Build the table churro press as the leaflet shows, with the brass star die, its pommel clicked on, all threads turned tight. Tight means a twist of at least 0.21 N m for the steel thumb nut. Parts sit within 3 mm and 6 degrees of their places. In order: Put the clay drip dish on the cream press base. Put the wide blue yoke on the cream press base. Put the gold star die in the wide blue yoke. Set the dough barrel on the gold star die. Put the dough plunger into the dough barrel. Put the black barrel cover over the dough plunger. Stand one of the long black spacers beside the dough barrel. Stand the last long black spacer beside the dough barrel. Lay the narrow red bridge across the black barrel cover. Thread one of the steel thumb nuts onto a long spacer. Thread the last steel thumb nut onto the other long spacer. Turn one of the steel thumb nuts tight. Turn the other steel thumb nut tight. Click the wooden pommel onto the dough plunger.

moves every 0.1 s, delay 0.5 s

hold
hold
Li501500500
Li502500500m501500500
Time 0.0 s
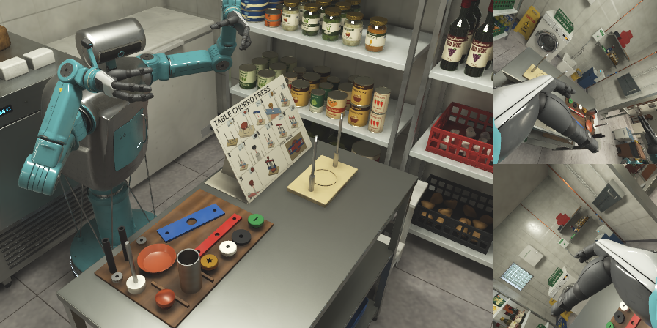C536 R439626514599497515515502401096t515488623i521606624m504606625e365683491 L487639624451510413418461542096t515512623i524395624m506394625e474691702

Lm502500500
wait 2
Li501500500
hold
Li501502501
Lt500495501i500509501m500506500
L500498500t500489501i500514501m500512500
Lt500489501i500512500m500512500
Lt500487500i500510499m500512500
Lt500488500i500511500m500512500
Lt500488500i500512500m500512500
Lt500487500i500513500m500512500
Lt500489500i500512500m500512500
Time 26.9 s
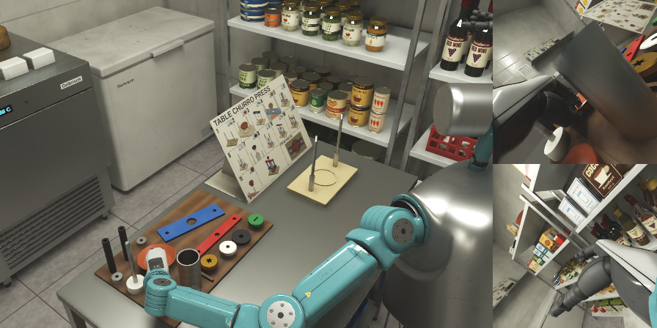C536 R665611580419497559559502581096t515488623i521606624m504606625e711678553 L442737458485588546527548417000t515460624i524445625m506445625e519702392

L537481533502510500500
L543484528503512500500
L547487524503514500500m499509495
L547491526502515500500e502506500
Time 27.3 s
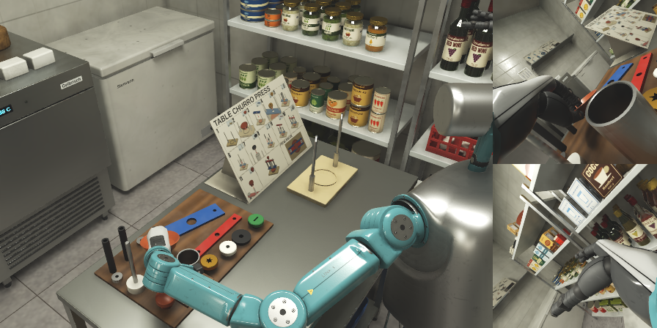C536 R665611580419497559559502581096t515488623i521606624m504606625e711678553 L446721464486588546525548416000t515460624i524445626m506444625e519696389

L544494531502516500500
L540496536503517500500
L536498540503517500500
L532500543503516500500e480478520
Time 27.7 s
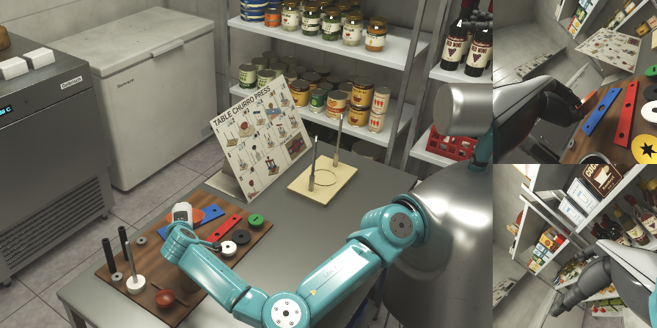C536 R665611580419497559559502581096t515488623i521606624m504606625e711678553 L463713476493587550512550414000t515460624i524445626m506444625e520695387

L529502545503516499500e477468525
L528504547503516499500e475462533
L524503544502515499500
L516503530501510499500
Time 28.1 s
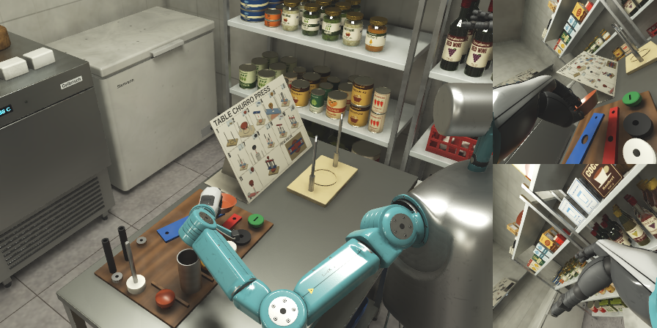C536 R665611580419497559559502581096t515488623i521606624m504606625e711678553 L482711490505585552492553415000t515460624i524445626m506444625e519695389

L508501515501504500500
L504501507501502500500
L504499507501502500500
L504499508501503500500e498498508
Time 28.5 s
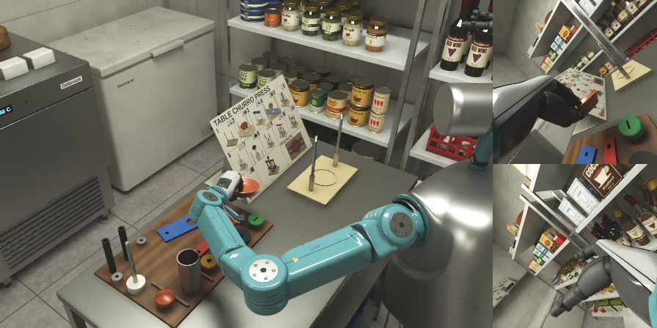C536 R665611580419497559559502581096t515488623i521606624m504606625e711678553 L495712509518583553473556421000t515460624i524445626m506444625e510683400

L504500507501503500500e497501507
L504502507e498505507
L504501507501502499500e498504508
L504500508501503499500e499504508
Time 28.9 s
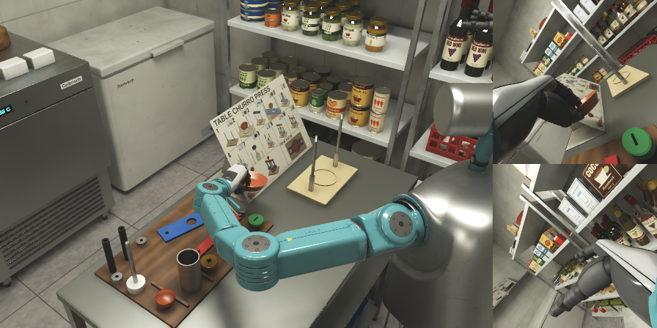C536 R665611580419497559559502581096t515488623i521606624m504606625e711678553 L499713515522583552467556424000t515460624i524445626m506444625e506676409

L504501507500503500500e499504508
L504500507501502500500e498503507
L504500507501502500500
L506500511501504500500
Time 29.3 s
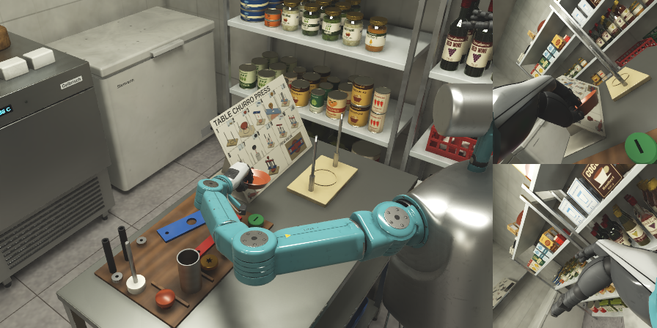C536 R665611580419497559559502581096t515488623i521606624m504606625e711678553 L501713519524582552465557426000t515460624i524445626m506444625e505676412

L515502526501509499500
L523504541501513499500
L529506548502515499500e497518556
L530506547502516499500e503524558
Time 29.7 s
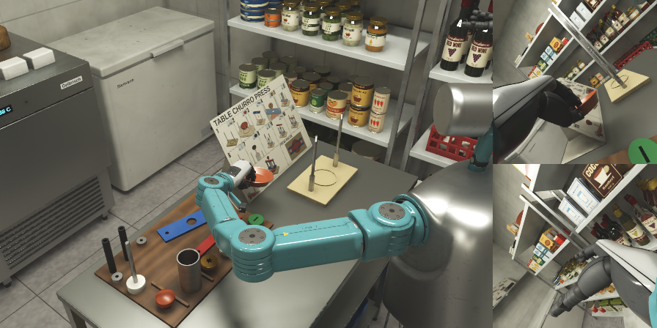C536 R665611580419497559559502581096t515488623i521606624m504606625e711678553 L503714522527582551462558428000t515460624i524445626m506444625e504677416

L532507544502516498500t502486495i498510496e509526559
L535507542502515499500e514524558
L540508538502514499500e518523553
L544508531502513499500e520523545
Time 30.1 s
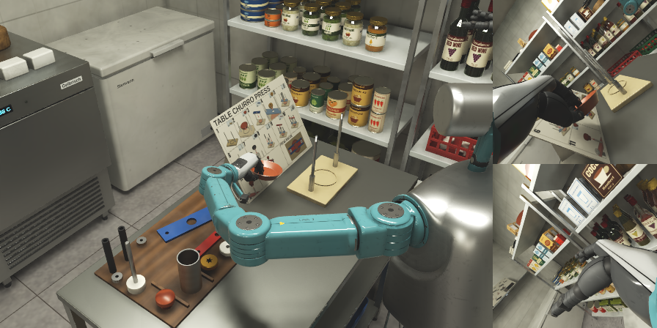C536 R665611580419497559559502581096t515488623i521606624m504606625e711678553 L511715534535581548453559435000t515460624i524445626m506444625e503679428

L548510522501511499500e519523531
L550512512501508499500e514523517
L548514502501506499500e509521503
L541516495501504499500e504517495
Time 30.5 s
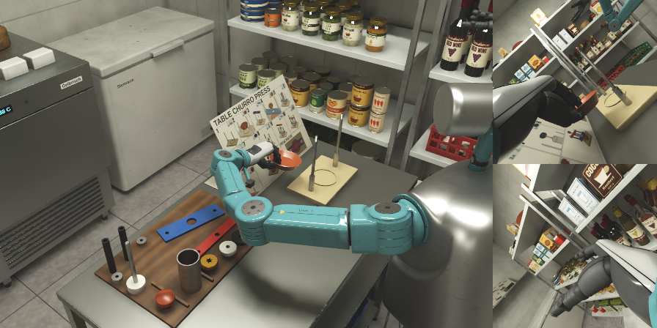C536 R665611580419497559559502581096t515488623i521606624m504606625e711678553 L526718552547579540440562449000t515460624i524446626m506444625e507689453

L527517494
L514516495
L505509498
hold
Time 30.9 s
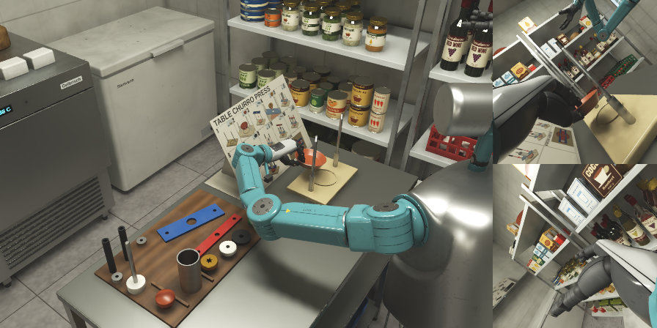C536 R665611580419497559559502581096t515488623i521606624m504606625e711678553 L547722559554577534434563459000t515460624i524446626m506444625e515699466

hold
L500500500499501500500
L500503503499501499500
L500507505499500498500
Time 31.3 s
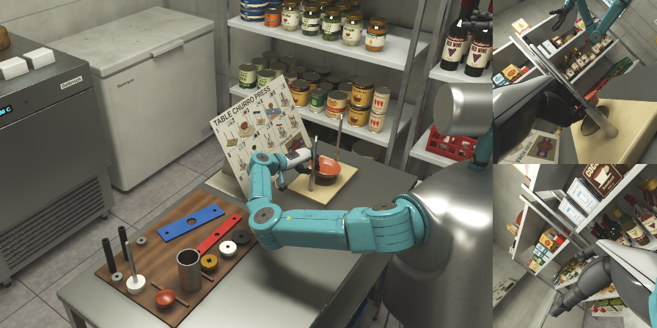C536 R665611580419497559559502581096t515488623i521606624m504606625e711678553 L557729556555577533434564461000t515460624i524446626m506444625e516705464

L499510504
L499512501
L500512500
L500511500
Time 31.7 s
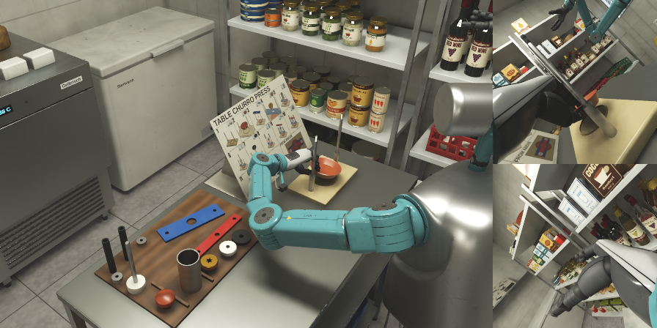C536 R665611580419497559559502581096t515488623i521606624m504606625e711678553 L557729557555577532433564461000t515460624i524446626m506444625e517705464

L500509500
L500507500
hold
hold
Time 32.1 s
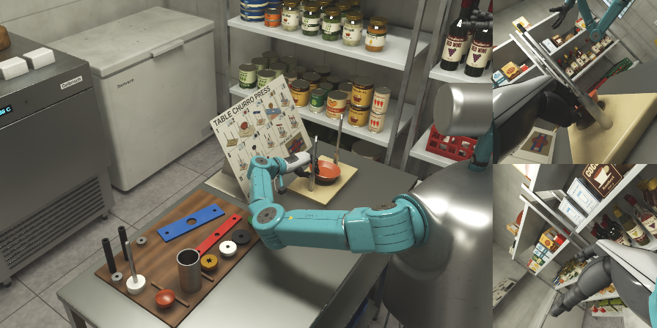C536 R665611580419497559559502581096t515488623i521606624m504606625e711678553 L557734558556576531435565461000t515460624i524446626m506444625e519707466

Lt502489497i498508497m500507497
Lt501496499i499503499m500502499
Lt500501500i500499500m500499500
L500501500t500501500i500499500m500499500
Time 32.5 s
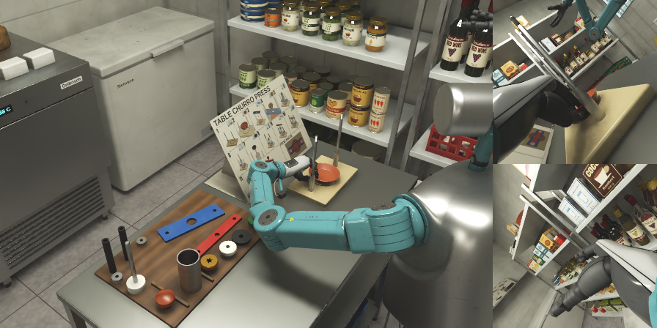C536 R665611580419497559559502581096t515488623i521606624m504606625e711678553 L557737558556576532435565461000t515461624i524446625m506444625e520709467

L498496499t500502500i500498500m500498500
L496490497t500502500i500498500m500498500
L495486496t500506500i500493500m500494500
L495487496t500513500i500488500m500489500
L495484498t500519499i500484500m500485500
L493481499499500501500t500519500i499482500m500482500e493487498
L483484496498498505500t500518500i499482500m500482500e489483494
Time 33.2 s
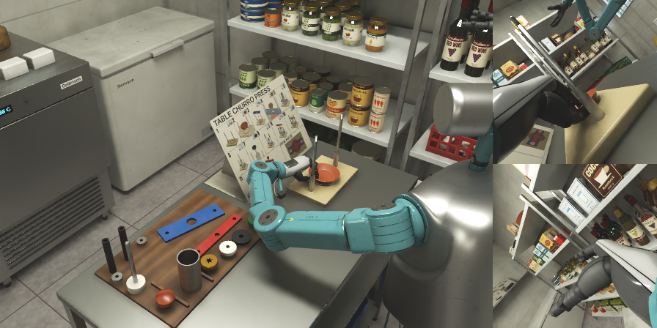C536 R665611580419497559559502581096t515488623i521606624m504606625e711678553 L557737558556576531435564460005t515463624i524444626m506443625e520709466

L473489493497495509500t500515501i500483500m500483500e487482488
L470494490495492512500t500510500m500490500e486482482
L472497489494489514500e485481479
L475500489495488514500e486481477
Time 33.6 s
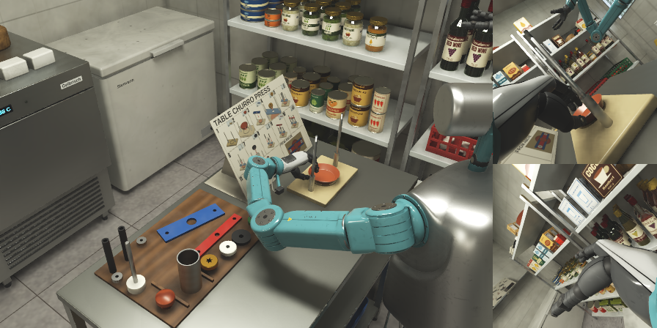C536 R665611580419497559559502581096t515488623i521606624m504606625e711678553 L555731556556576532435565461026t515474624i524433626m506432625e517706465

L478500489495487514500e488482477
L480500488495486513500e490482476
L482499487496485513500
L483499487497485512500
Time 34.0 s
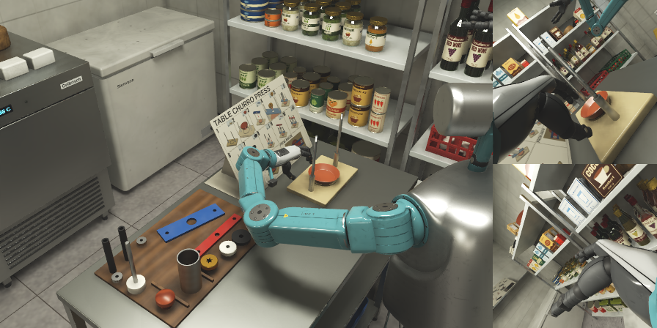C536 R665611580419497559559502581096t515488623i521606624m504606625e711678553 L545726554545584532431555453066t515493625i524412626m506412626e512699460

L483500486498485512500
L482500484498484511500
L481499481499483509500
L480499479500482506500
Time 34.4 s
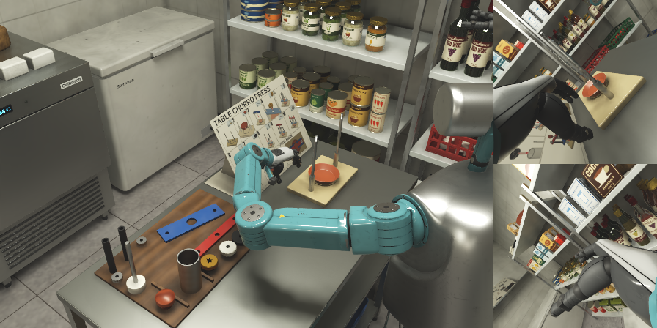C536 R665611580419497559559502581096t515488623i521606624m504606625e711678553 L534726550520593531432536437069t515495624i524411626m506411626e507691451

L478500477501481504500
L475500477501480501500
L474500476502480498500
L473500477502480496500
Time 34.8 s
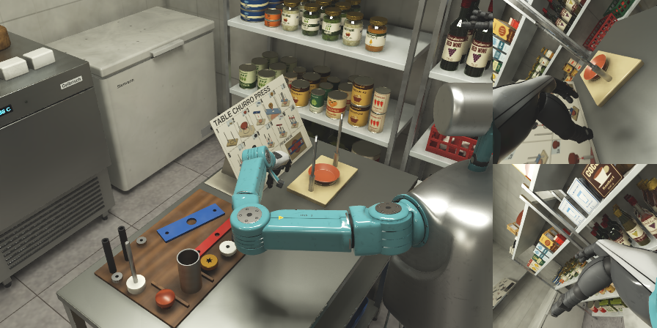C536 R665611580419497559559502581096t515488623i521606624m504606625e711678552 L525726544496595530443523421069t515495624i524411626m506411626e504685441

L472502478502481496500
L471503480502481497500
L471503481502481497500
L470504484501481495500
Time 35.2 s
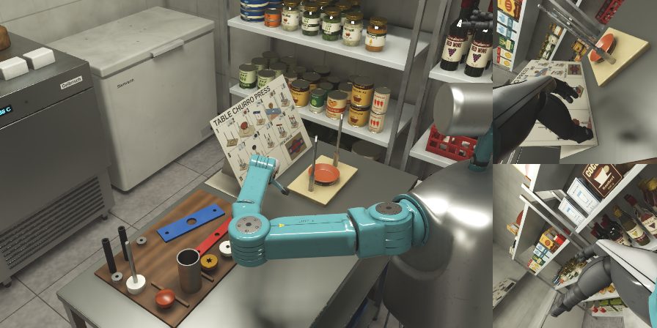C536 R665611580419497559559502581096t515488623i521606624m504606625e711678552 L515726534482594528465521409069t515495624i524411626m506411626e503682429

L469505486500481494500
L469505487499482492500
L469504488498482491500
L470504490496483491500
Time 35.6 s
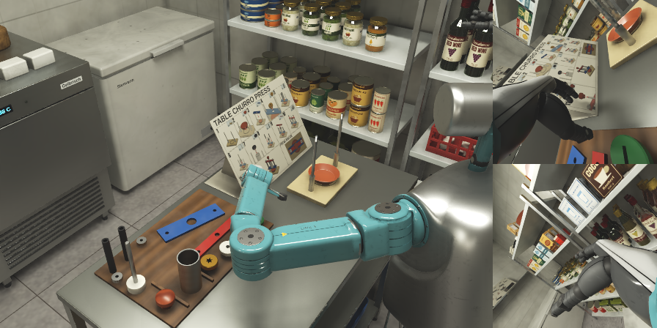C536 R665611580419497559559502581096t515488623i521606624m504606625e711678552 L503727525480594526493525403069t515495624i524411626m506411626e504680418

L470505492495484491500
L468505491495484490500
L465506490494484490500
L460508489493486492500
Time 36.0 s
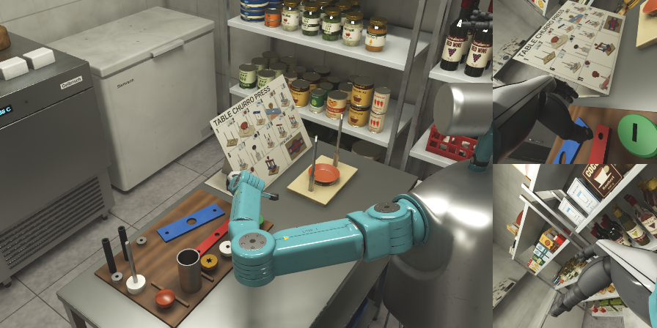C536 R665611580419497559559502581096t515488623i521606624m504606625e711678552 L490729519482596521522524406069t515495624i524411626m506411626e505679414

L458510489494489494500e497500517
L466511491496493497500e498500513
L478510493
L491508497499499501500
